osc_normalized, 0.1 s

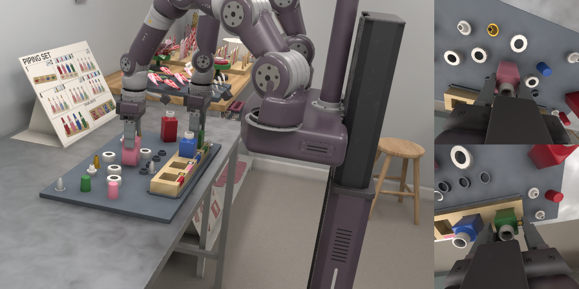R 315 -126 100, 0 0 -100, -1 -100 0, 62. L 466 19 91, -1 0 -100, 12 -99 -1, 43. Base. Camera -22 1276 596, 18 -92 -35, -97 -22 10

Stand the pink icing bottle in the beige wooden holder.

[0.015, -0.008, 0.116, 0.003, 0.003, 0.041, -0.32, -0.039, 0.006, 0.093, -0.001, 0.002, -0.014, 0.17, 0.000, 0.000, 0.000]
